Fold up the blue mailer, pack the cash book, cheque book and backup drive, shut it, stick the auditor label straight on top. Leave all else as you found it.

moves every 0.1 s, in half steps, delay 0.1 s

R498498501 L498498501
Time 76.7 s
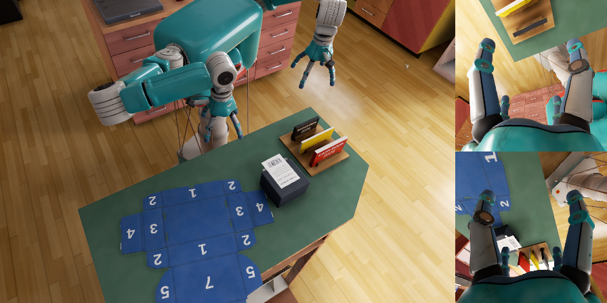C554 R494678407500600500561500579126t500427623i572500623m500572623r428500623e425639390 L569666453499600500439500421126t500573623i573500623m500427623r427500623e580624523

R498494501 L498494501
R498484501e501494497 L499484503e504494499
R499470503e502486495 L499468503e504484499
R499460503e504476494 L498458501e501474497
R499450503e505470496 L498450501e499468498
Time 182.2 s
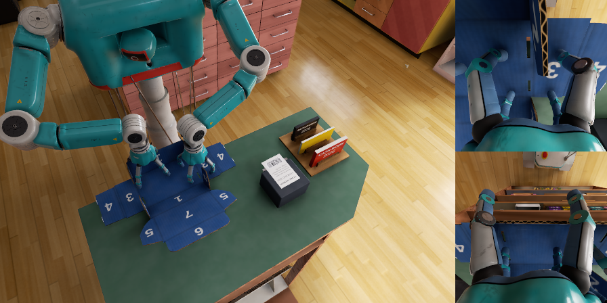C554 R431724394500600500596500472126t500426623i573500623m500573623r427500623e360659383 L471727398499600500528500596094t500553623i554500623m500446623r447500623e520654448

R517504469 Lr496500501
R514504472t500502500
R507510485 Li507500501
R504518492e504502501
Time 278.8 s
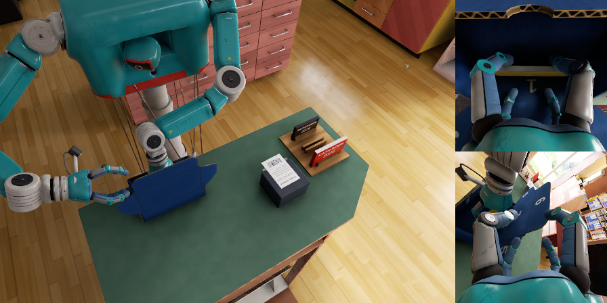C554 R431671350589533531536490407060t500463623i536500623m500537623r464500623e328657381 L451719371514594470534524591076t500545623i544500623m500456623r456500624e499660432

L498508507503500501500
L496508506503500501500
L496508506504500501500
L498508505505500502500
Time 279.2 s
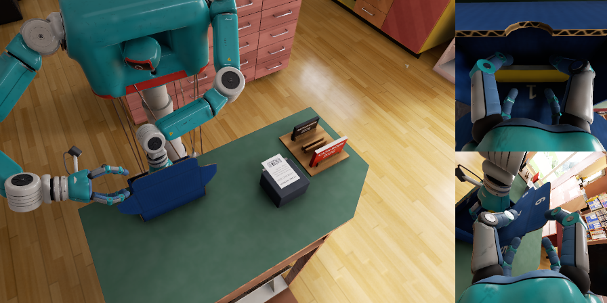C554 R431671350589533531536490407060t500463623i536500623m500537623r464500623e328657381 L450722372513595472534522592076t500545623i545500623m500456623r455500623e498661433

L499508504506500504500
L499508504506500504500
L496506508508500504500
L494502508508500504500
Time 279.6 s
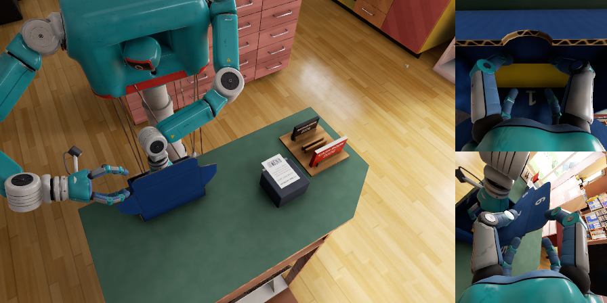C554 R431671350589533531536490407060t500463623i536500623m500537623r464500623e328657381 L450724373511597477533518593076t500545623i545500623m500456623r455500623e498662433

L495498510508500504500
L495498510508500504500
hold
hold
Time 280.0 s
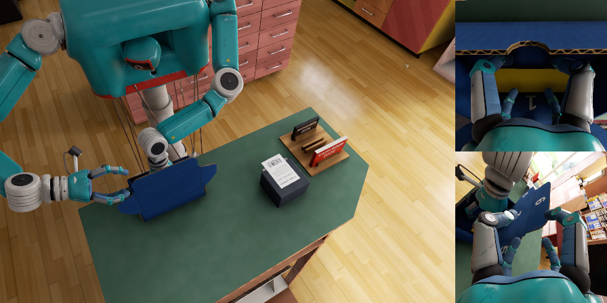C554 R431671350589533531536490407060t500463623i536500623m500537623r464500623e328657381 L449725375508598482533514593076t500545623i545500623m500456623r455500623e497663433

hold
L501476502t500495500i495500500m500505500r505500500
L501452502e513476487
L498436501t500495500i495500500m500505500r505500500
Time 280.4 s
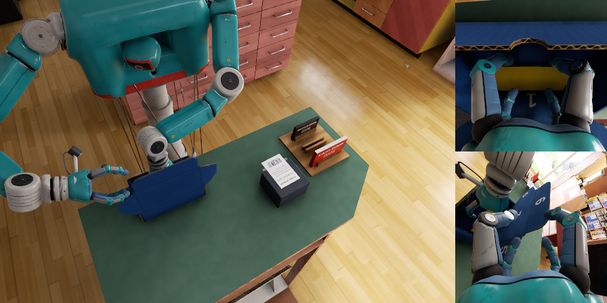C554 R431671350589533531536490407060t500463623i536500623m500537623r464500623e328657381 L449721375508598483533514593072t500543623i543500623m500457623r457500624e497662433

L501432502t500495500i495500500m500505500r505500500
L508430506t500493499i490500499m500511498r511500498
L522436514502500499500t500498500i497500500m500502500r503500500
L558452533505498502500t500493499i490500498m500510498r510500498
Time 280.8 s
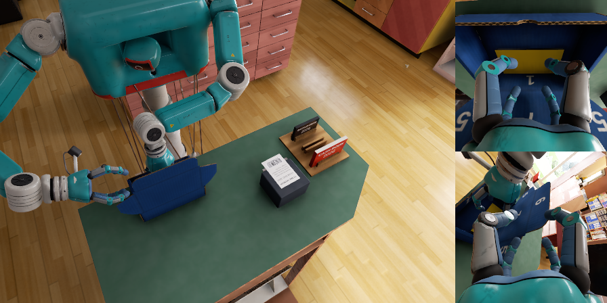C554 R430671350589533531536490407060t500463623i536500623m500537623r464500623e328657381 L450708375508598482533514593057t500536623i535500623m500466622r466500623e501656431

L593468555510496505500t500501501i502500501m500497501r497500501
L613476563511496507500
L613478564511496507500i505500501r495500501
L611478563512496504500e604498557
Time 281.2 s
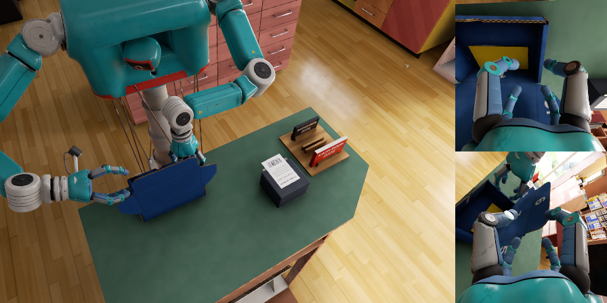C554 R431671350589533531536490407060t500463623i536500623m500537623r464500623e328657381 L471701386505599489530509595058t500536623i535500623m500465623r465500623e521656436

L611476563512498504500e603476560
L613476563513498506500e601464567
L613478564513496506500e592470576
L612486561
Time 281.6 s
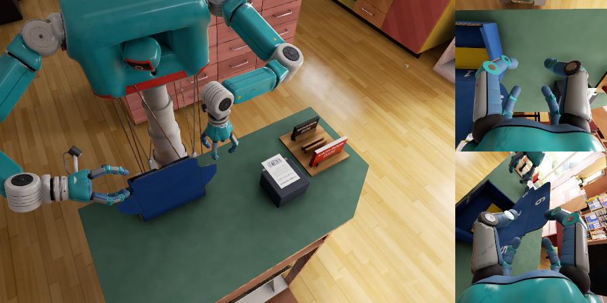C554 R431671350589533531536490407060t500463623i536500623m500537623r464500623e328657381 L495696400501600498528502596060t500536624i537500623m500464623r464500623e543653450

L615492558
L617496557
L617498557
L616498555
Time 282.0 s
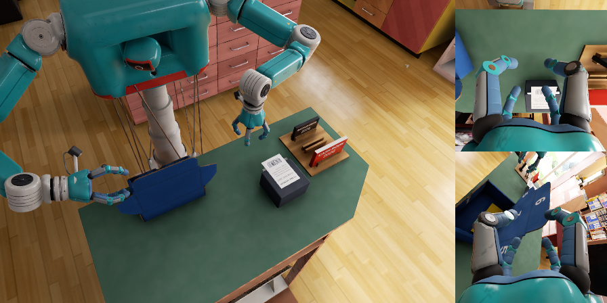C554 R431671350589533531536490407060t500463623i536500623m500537623r464500623e328657381 L520695413500600500527500596060t500536624i537500623m500463623r464500623e560649470

L619498556
L617498557
L619498556
L616496555
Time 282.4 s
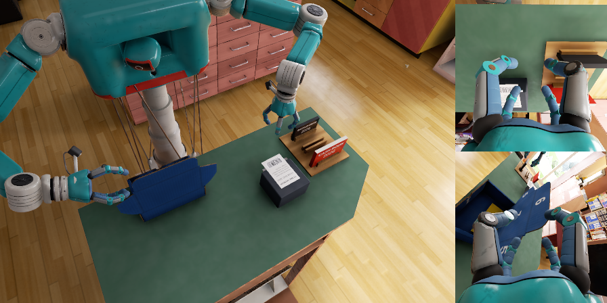C554 R431671350589533531536490407060t500463623i536500623m500537623r464500623e328657381 L546695424500600500527500596060t500536624i537500623m500463623r464500623e568642491

L614500556
R499498504502504499500 L599520546
R498498507502508499500 L574536536
R498498505 L541528522
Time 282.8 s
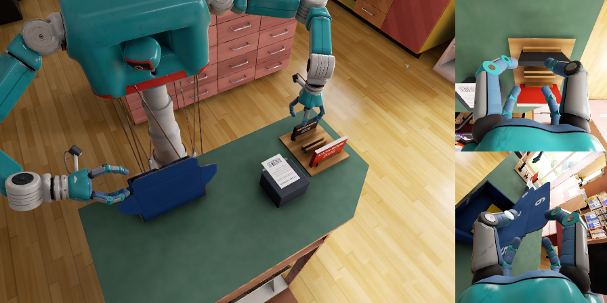C554 R431672351590532530534491406060t500463623i536500623m500537623r464500623e327657382 L569698435500600500527500596060t500536624i537500623m500463623r464500623e570636506

hold
hold
L498498501
hold
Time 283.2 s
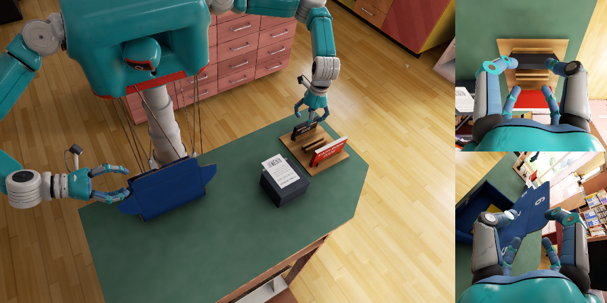C554 R430672351590532528532491406060t500463623i536500623m500537623r464500623e326657382 L572701437500600500527500596060t500536624i537500623m500463623r464500623e570637508

hold
L499518503500498500500t500494500i495500500m500505500r506500500
L499538504
L499546504500498500500t500494500i495500500m500505500r506500500
L501546504t500494500i495500500m500505500r506500500
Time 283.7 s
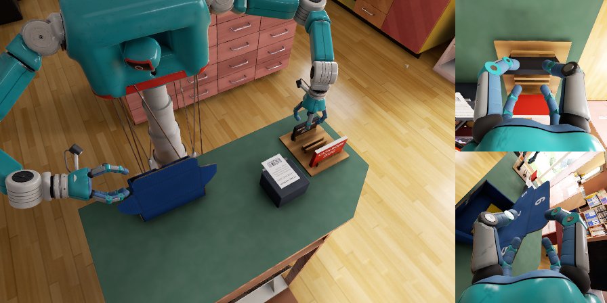C554 R430672351590532528533491406060t500463623i536500623m500537623r464500623e326657382 L572707437500600500526500597051t500531624i533500623m500467623r468500623e569639508

R499496503 L499536503t500494500i495500500m500505500r506500500
L499522503t500494500i495500500m500505500r506500500
L498510501t500494500i495500500m500505500r506500500
Lt500494500i495500500m500505500r506500500
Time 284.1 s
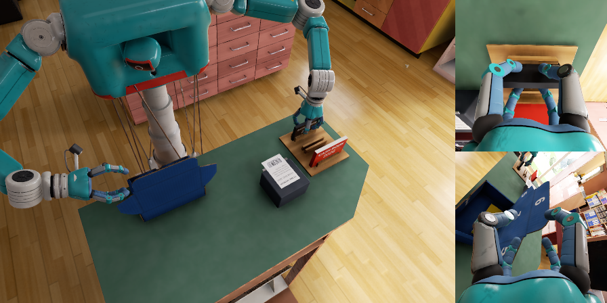C554 R430671351590532528533491406060t500463623i536500623m500537623r464500623e326657382 L572714437500600500526500597038t500524624i527500623m500473623r475500624e569643508

Lt500494500i495500500m500505500r506500500
Lt500494500i495500500m500506500r506500500
L501496502t500494500i495500500m500506500r506500500
Lt500499499i495500500m500506500r506500499
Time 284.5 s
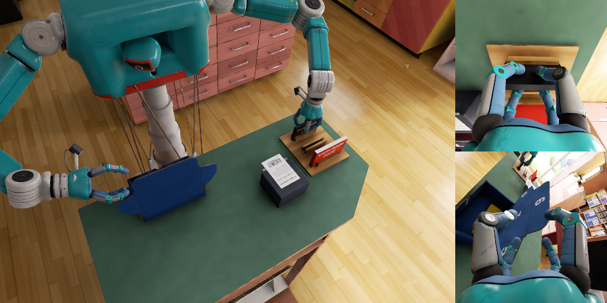C554 R430671351590532528533491406060t500463623i536500623m500537623r464500623e326657382 L572714437500600500526500597026t500517624i522500623m500479623r481500624e569643508

Li495500500m500506500r506500500
Li495500500m500506500r501500499
Li499500500m500506500
Lm500506499
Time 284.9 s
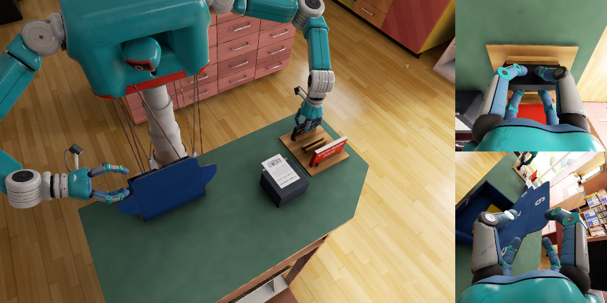C554 R430671351590532528533491406060t500463623i536500623m500537623r464500623e326657382 L572714437500600500526500597020t500518623i518500624m500485624r484500624e569643508

Lt500495498i492500497m500506497r508500497
Lt500489494i483500491m500515491r517500492
L500494500t500487494i480500490m500517490r519500491
L498482501m500516490r517500491
L498466501i481500490m500517490r517500491
L500446500t500487493i479500488m500519488r519500489
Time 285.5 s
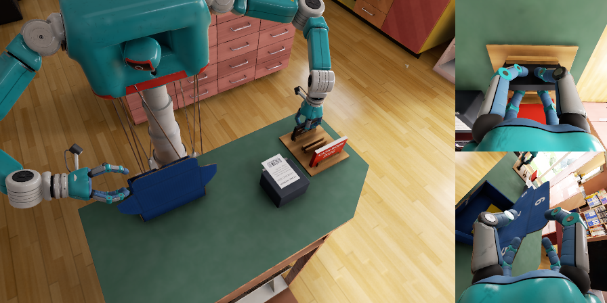C554 R430671351590532528533491406060t500463623i536500623m500537623r464500623e326657382 L572713437500600500526500597015t500516623i516500623m500488623r487500623e569643508

L498426501t500488494i481500490m500517490r517500490
L481406494t500487493i479500488m500519488r519500489
L460396482t500485491i477501486m500521486r521500486
L431428465497500499500t500484491i476501485m500522485r522500485
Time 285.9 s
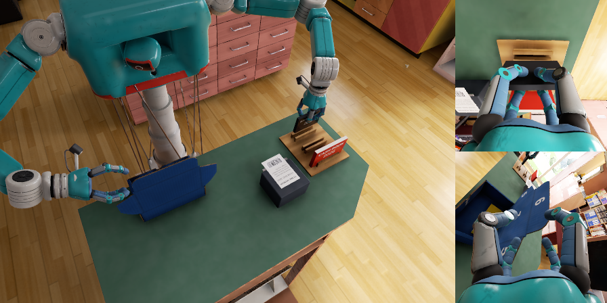C554 R431671351590532528533491406060t500463623i536500623m500537623r464500623e326657382 L571699436500600500526500597015t500516623i516500623m500488623r488500622e570636509

L407470452495500498500i476501485r522500486
L396494445495502498500i476501485m501522486
L394498444492502496500
L392498444492500496500
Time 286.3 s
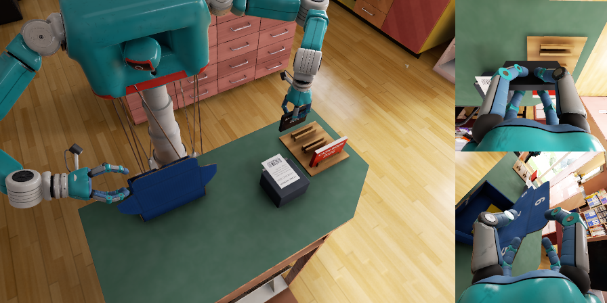C554 R430671351590532528533491406060t500463623i536500623m500537623r464500623e326657382 L553690427502600497526502596014t500515622i516500623m500488623r488500622e570638499

L390498445492500496500
L389498443492502496500
L391498442492502496500
L392498444493500498500
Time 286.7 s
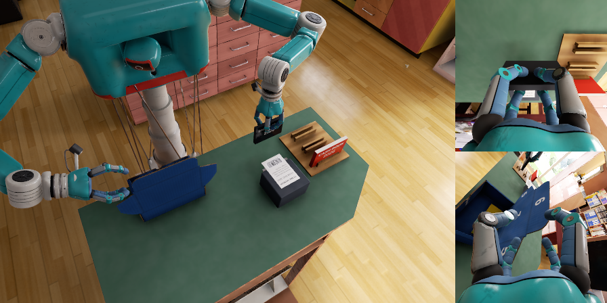C554 R430671351590532528532491406060t500463623i536500623m500537623r464500623e326657382 L530690414505600491527507596014t500515622i516500623m500488623r488500622e565645480

L390498445492500496500
L391500447487502494500
L389502449482504491500i476501485m501521486r522501486
L390502451480504490500i476501485m501521486r522501486
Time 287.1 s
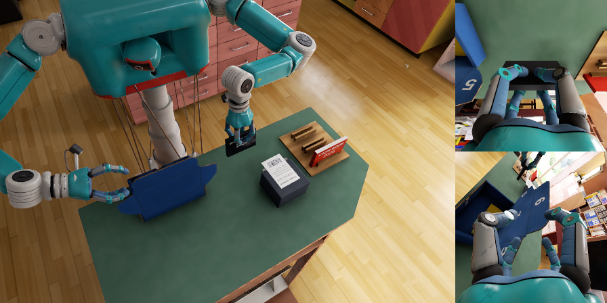C554 R430671351590532528532491406060t500463623i536500623m500537623r464500623e326657382 L506691402508599485528512595014t500515622i516500623m500488623r488500622e553650459

L388504452477502489500i476501485m501521486r522501486
L388504452475502488500i476501485m501521486r522501486
L391504453476504487500i476501485m502521486r522501486
L389504454477504489500i476501485m502521486r522501486
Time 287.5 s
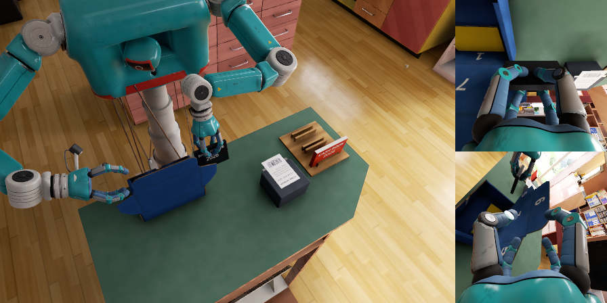C554 R430671351590532528532491406060t500463623i536500623m500537623r464500623e326657382 L482693390516594469532525591014t500515622i516500623m500488623r488500622e536653443

L388506452477504489500i476501485m502521486r522501485
L393514448i476501485m502521486r522501485e394492456
L404520449495500498500i476501485m502521486r522501485
L442514467i476501485m502521486r522501485
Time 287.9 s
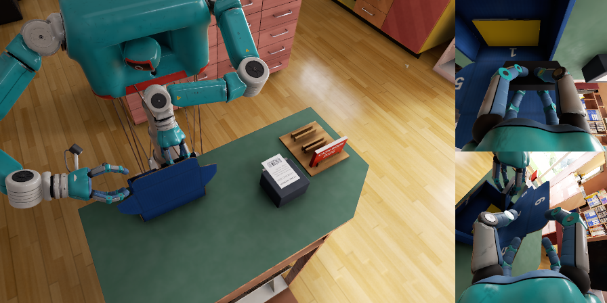C554 R430671351590532528532491406060t500463623i536500623m500537623r464500623e326657382 L459695379522587456536535586014t500515622i516500623m500488623r488500622e513652432

L482502491i476502485m502521486r522501485
Li476502485m502521486r522501485
Li476502485m502521486r522501485
L499496503i476502485m502521486r522501485
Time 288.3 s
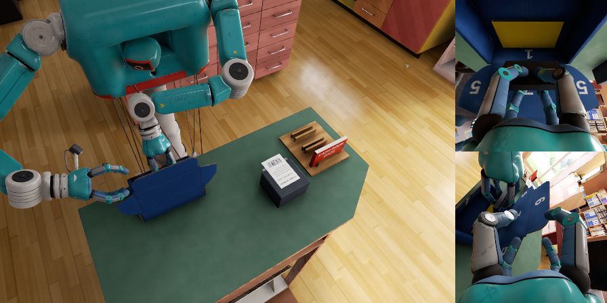C554 R431671351590532528533491406060t500463623i536500623m500537623r464500623e326657382 L451697375522586455536536586014t500515622i516500623m500488623r488500622e505652430

Li476502485m502521486r522502485
L499510496i476502485m502521486r522502485
L500536483i476502485m502521486r522502485
L501554478i476502485m503521486r522502485
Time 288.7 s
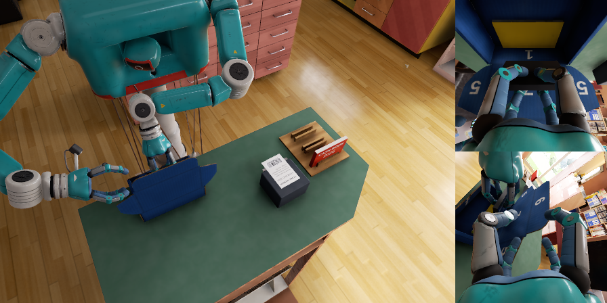C554 R430671351590532528533491406060t500463623i536500623m500537623r464500623e326657382 L451698374522587455536536586014t500515622i516500623m500488623r488500622e504653430

L502556482i476502485m503521486r522502485
L503548490i476502485m503521486r523502485
L504534492i476502485m503521486r523502485
L502520495500502500500i476502485m503521486r523502485
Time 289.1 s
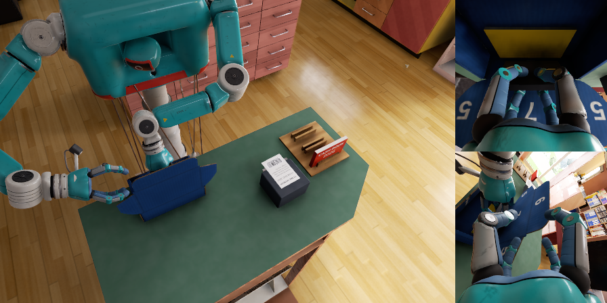C554 R430671351590532528533491406060t500463623i536500623m500537623r464500623e326657382 L452711370522587455535535587014t500515622i516500623m500488623r488500622e502658431

L502506499t501485491i476502485m503521486r523502485
Lt501485491i476502485m503521486r523502485
Lt501485491i476502485m503521486r523502485
Lt501485492i476502486m503521487r523502486
